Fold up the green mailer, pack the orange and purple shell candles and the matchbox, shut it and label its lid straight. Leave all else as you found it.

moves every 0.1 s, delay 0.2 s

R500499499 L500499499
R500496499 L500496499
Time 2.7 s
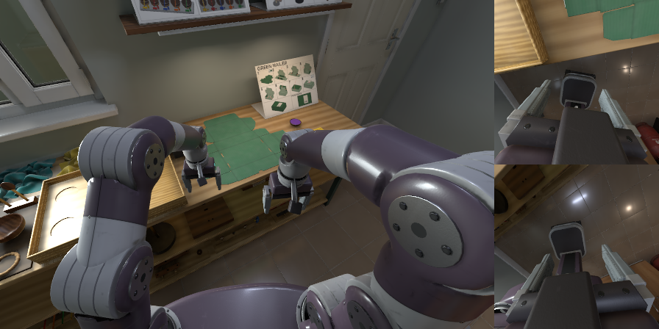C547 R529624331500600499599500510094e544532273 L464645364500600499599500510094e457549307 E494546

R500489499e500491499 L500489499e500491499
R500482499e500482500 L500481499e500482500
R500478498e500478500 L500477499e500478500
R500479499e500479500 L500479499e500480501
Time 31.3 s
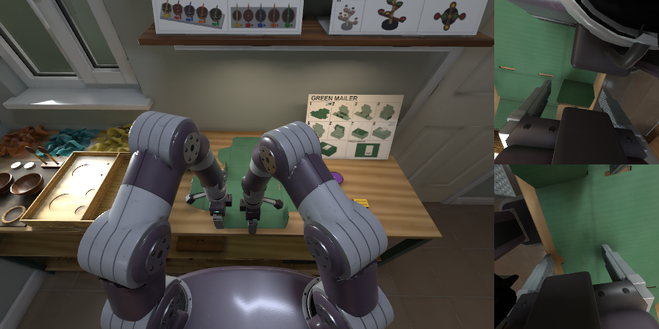C550 R508684340500600498501502600094e520563317 L477675342500600500499500400094e469555315 E500550

L500493509
L500492509
L500492510
L500493511
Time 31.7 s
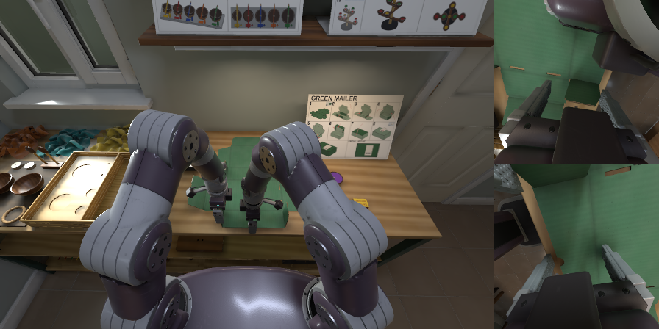C550 R508684341500600499502501600094e520563317 L477673346499600499498499400094e468554315 E500550

L500494512
L500495513
L500495514
L501496515
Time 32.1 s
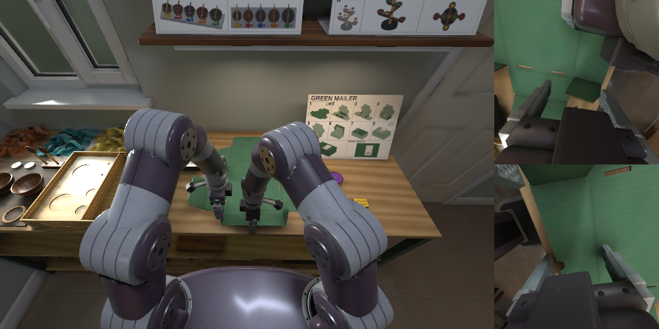C550 R508684341500600499502501600094e520563318 L477669349499600498498498400094e468553315 E500550

L501497518
L500497520
L500498521
L500500521502500500494
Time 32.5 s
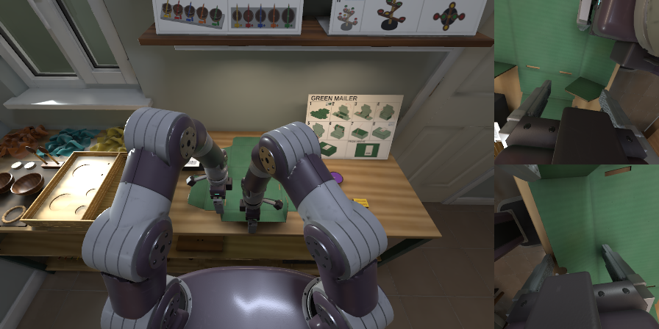C550 R507684341500600499502501600094e520563318 L477667353499600498498498400094e468553316 E500550

L500502520
L500505518503500500493
L500507516
R501509497 L500509514
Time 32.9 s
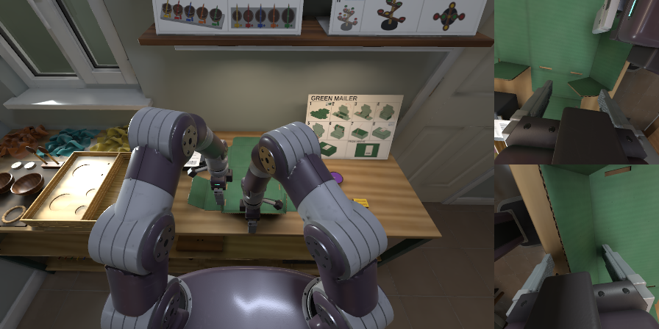C550 R507684341500600499502501600094e520563318 L477665360499600497498497400089e467555319 E500550

R501502497 L500510512
R501495500495499500466 L500510510
R501495515499499500500 L499509505
R500497529504499500500
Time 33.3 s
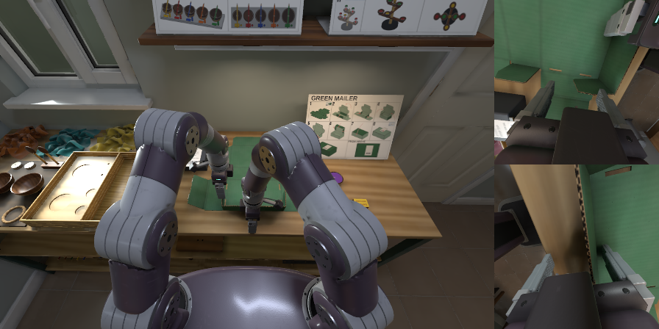C550 R508684340500600498502502600094e520562317 L478666366499600498498498400082e468558321 E500550

R500499521503500500500
L500506497
hold
R500499499500500500460
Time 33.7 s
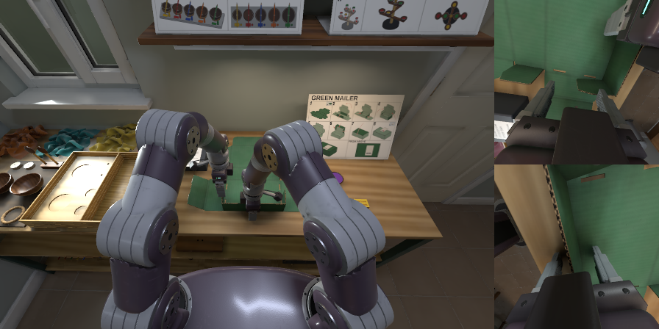C550 R508683348500600500501500600060e522564319 L478666367499600498499498400082e467558321 E500550

R500500499500500500460
R500500500500500500460
R500500500500500500488
hold
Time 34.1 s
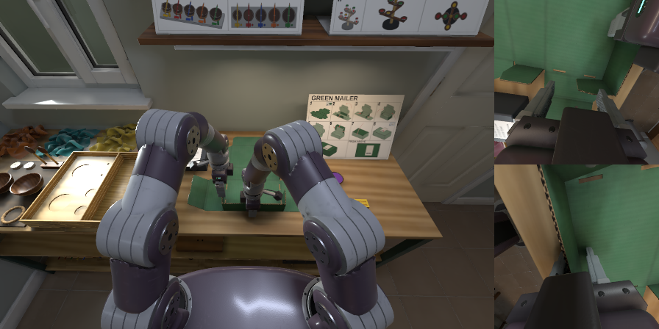C550 R508683348500600500501500600022e522564319 L478666367499600499498499400081e468558321 E500550

hold
R500501499
R500504499500500500500
R500508499500500500495 L500504499501499500513
R500509499500500500490 L500496511502499500500
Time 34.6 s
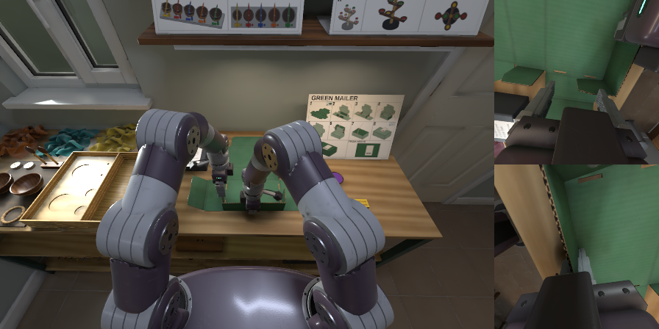C550 R508683348500600500501500600010e522564319 L478667367499600499498499400081e468558321 E500550

R500511498 L500487525503500500500
L500489539506501500500
L500498546507500500500
L500502550508500500500
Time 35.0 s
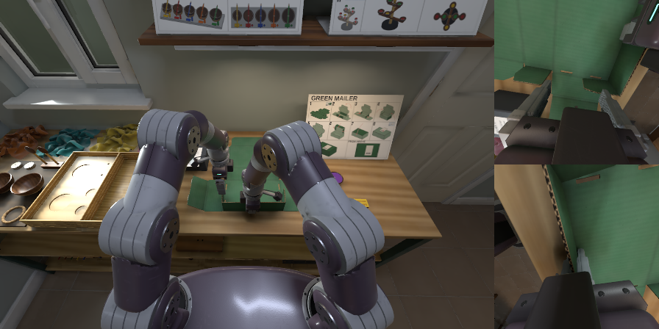C550 R508683349500600502501498600008e521564320 L478664373499600501499501400094e467559324 E500550

L500503546508500500500
L500502528
L500500510
L500499502502500499500
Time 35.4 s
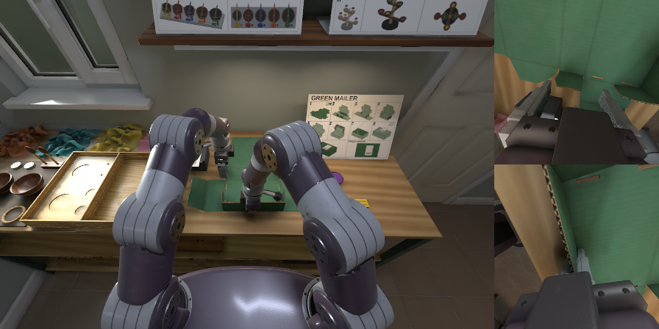C550 R508683349500600502501498600008e522564319 L478664391499600510498510401094e467568331 E500550

hold
hold
L499524499496499500500
L499544496493499500500
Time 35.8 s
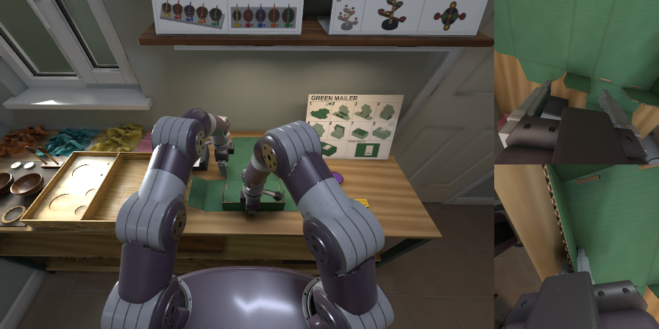C550 R508683349499600502501498600008e522564320 L478664396500599513499513401094e467569331 E500550

L499533491
L499509487499500500500
R501511498 L500496487
L500494488498500500500
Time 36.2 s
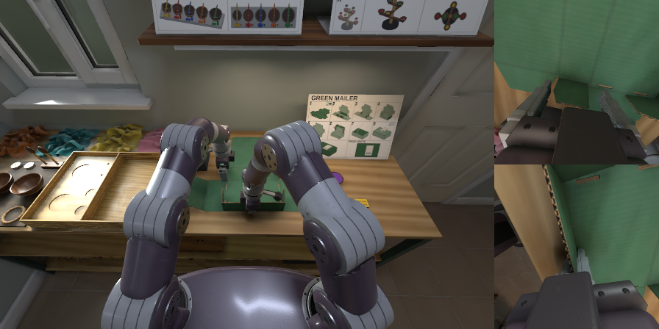C550 R508683349499600501501499600008e522564319 L478676394500600507499507400094e467577335 E500550

L500494489
L500494488
L500495487497500500500
L499496487496500500500
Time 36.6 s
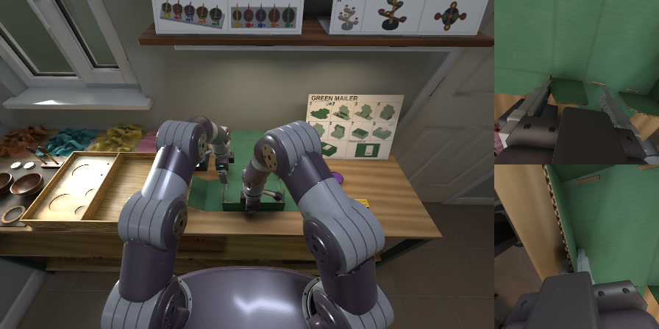C550 R508683349499600501501499600008e522564319 L478673390500600508499508400094e467572333 E500550

L499497487
L499498486496500500500
L500498485
L500499484496500501500
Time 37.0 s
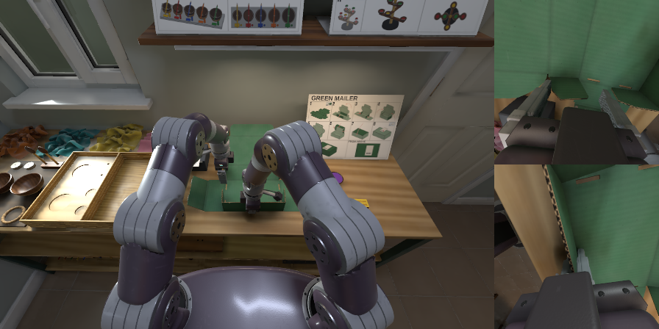C550 R508683349499600501501499600008e522564319 L478670387500600508499508400094e467568330 E500550

L499500482495500501500
L499500480
L499501479495500500500
L499502479494500500494
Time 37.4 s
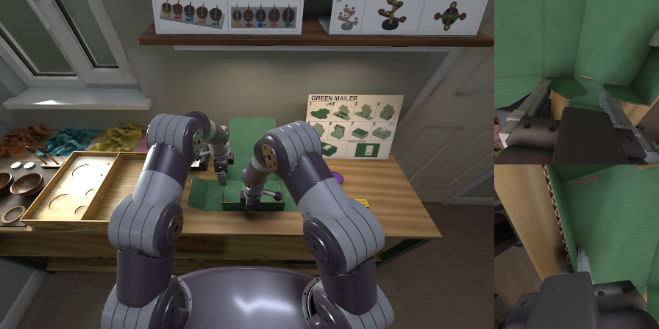C550 R508683349499600501501499600008e522564319 L478667383500600507499507400094e467565328 E500550

L500504480
L500506481495500500500
L500507482495500500500
L501508483
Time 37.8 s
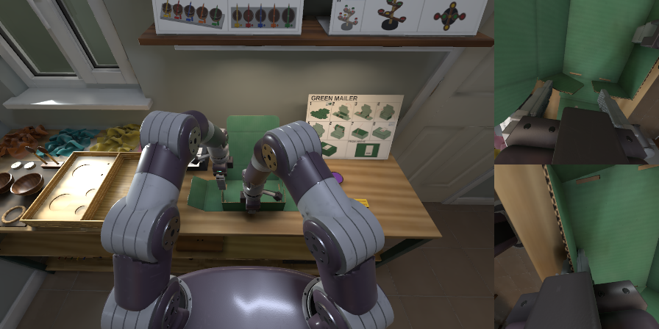C550 R508683349499600502501498600008e522564320 L478666377500600505499505400089e467561324 E500550

L501509486
L500510489
L500510490497500500503
L500511490497500500496
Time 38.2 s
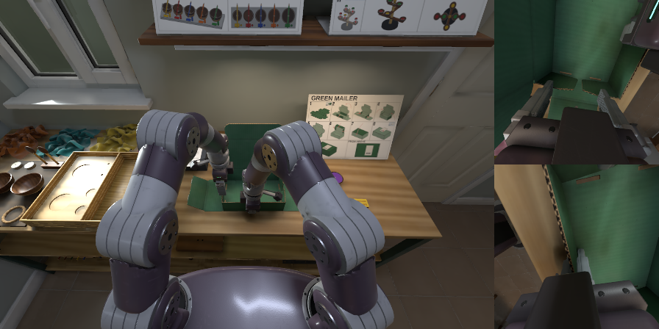C550 R508683349499600502501498600008e522564320 L478667370500600503499503400087e467559322 E500550

L499512490
L499511493498499500490
L499511492
L499510496500500500493
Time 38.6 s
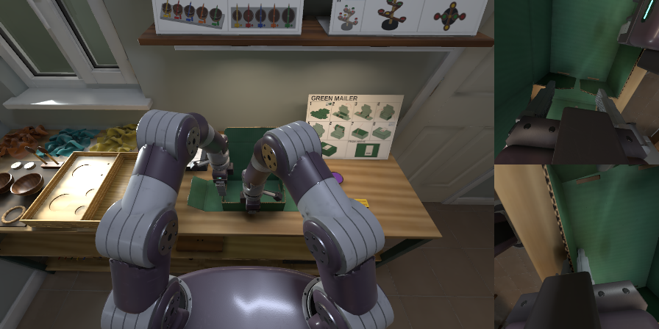C550 R508683349499600502501498600008e522564320 L478667369500600502499502400080e467559322 E500550

hold
hold
hold
L499508499500500500505
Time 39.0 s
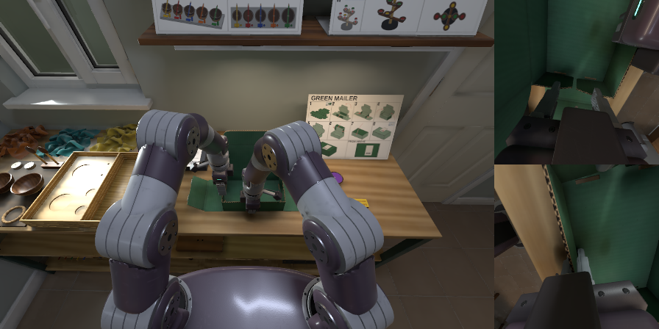C550 R507683349499600500501500600008e522564320 L478667367500600500499500400062e467559322 E500550

hold
L499508499
hold
hold
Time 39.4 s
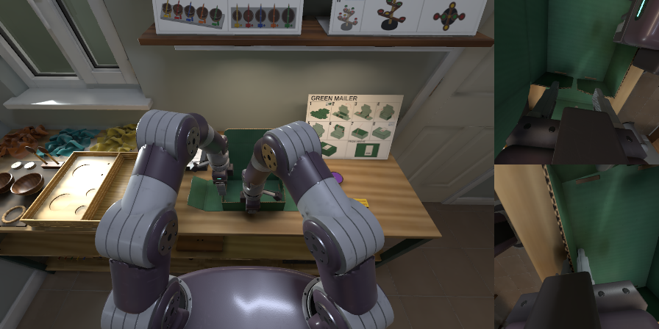C550 R508683350499600502501498600008e522564320 L478667368500600500499500400066e467559322 E500550

R501486497498500499519
R502461495498501499513
R506447498500505501500
R513454501499511502500
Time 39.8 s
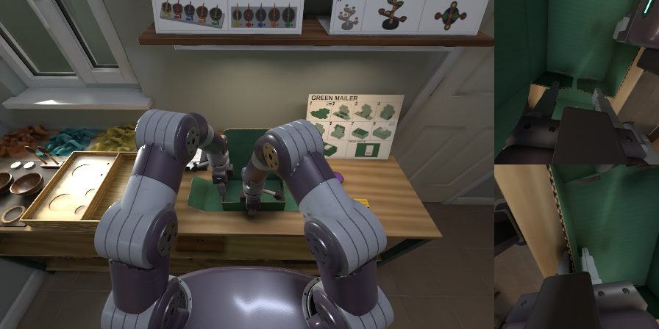C550 R508678348500600500501500600027e522563318 L478667367500600500499500400066e467558321 E500550

R527469507497523503500
R540483510497533503480
R547491513497537504500
R550495515497537504500
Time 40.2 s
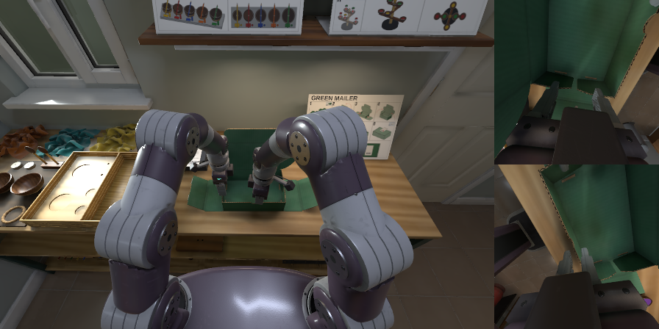C550 R517661350496600499526502596006e531550310 L478667367500600501499501400066e467558322 E500550

R554498517497535503500
R556500518497533503500
R556501519498532503500
R557502519498533503500
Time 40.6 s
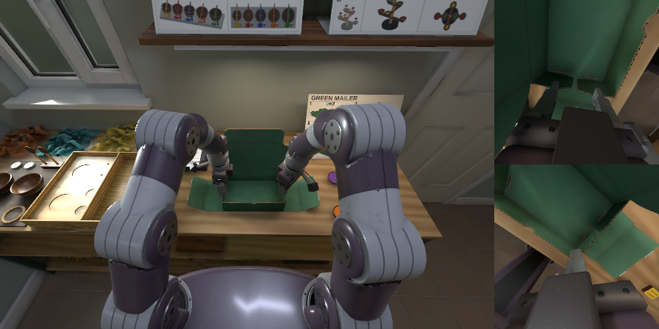C550 R539659356489599499572508569000e545549312 L478667367500600501499501400066e467558321 E500550

R557502519498533503500
R556503519498532503500
R552510516498527502500
R544520513499521501500
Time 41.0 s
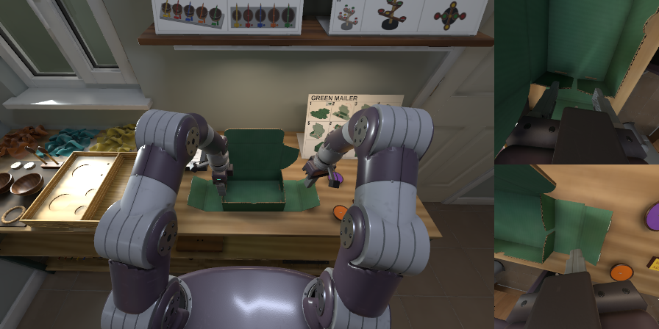C550 R563660365483599503595515527000e559552316 L478667367500600501499501400066e467558321 E500550

R526537507500513500500
R509548502
R502533500
R500511500
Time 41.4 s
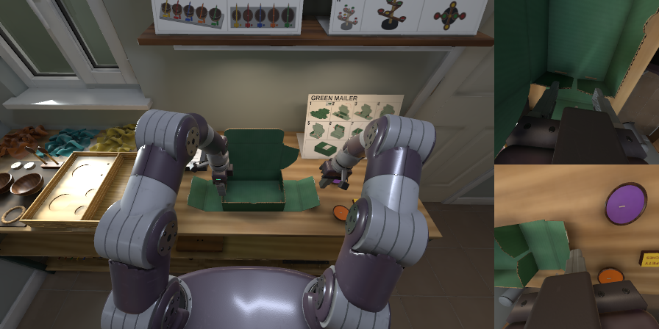C550 R578672369482598505598518501000e571562322 L478667367500600501499501400066e467558321 E500550

hold
R499500499
R497500500
R482496499
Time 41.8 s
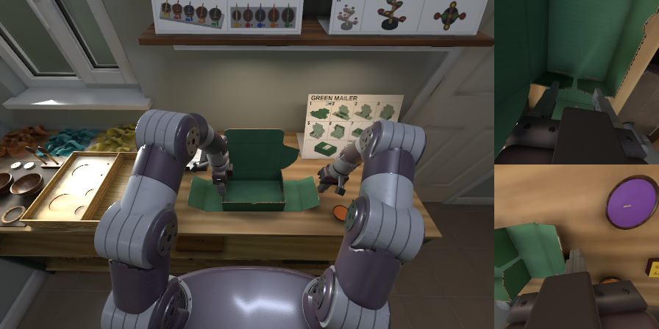C550 R579677369482598506598518501000e572567325 L478667367500600501499501400066e467558321 E500550

R467491498499500500500
R460485499
R458483499
R462479499500500500500
